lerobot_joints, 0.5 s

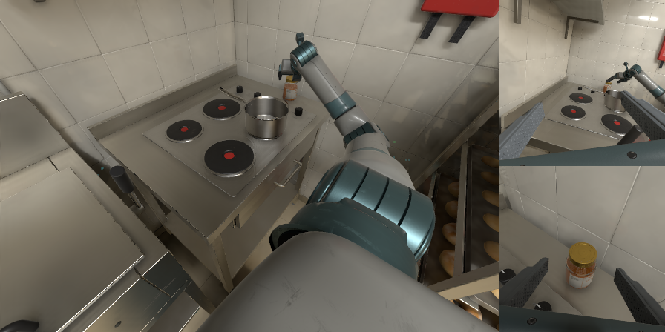R joints 4 65 29 93 25 -81 -140, 509 -897 128, 43 -69 -59, -85 -52 0, 110. L joints 60 40 -40 104 -64 47 -17, 643 46 285, 18 -98 -7, -93 -20 32, 128. Torso joints 653. Camera 104 -65 492, 43 -54 -73, -78 -62 0
{"right_j1.pos": 4.0, "right_j2.pos": 65.3, "right_j3.pos": 28.9, "right_j4.pos": 92.9, "right_j5.pos": 25.2, "right_j6.pos": -80.5, "right_j7.pos": -139.8, "right_grip.pos": 86, "left_j1.pos": 60.1, "left_j2.pos": 40.0, "left_j3.pos": -40.1, "left_j4.pos": 104.3, "left_j5.pos": -63.7, "left_j6.pos": 46.5, "left_j7.pos": -17.4, "left_grip.pos": 100, "t1.pos": 652.7}

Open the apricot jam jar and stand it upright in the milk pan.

{"right_j1.pos": 5.0, "right_j2.pos": 64.8, "right_j3.pos": 26.1, "right_j4.pos": 88.9, "right_j5.pos": 24.6, "right_j6.pos": -76.3, "right_j7.pos": -139.8, "right_grip.pos": 80, "left_j1.pos": 60.1, "left_j2.pos": 39.9, "left_j3.pos": -40.1, "left_j4.pos": 104.3, "left_j5.pos": -63.8, "left_j6.pos": 46.5, "left_j7.pos": -17.4, "left_grip.pos": 100, "t1.pos": 652.7}
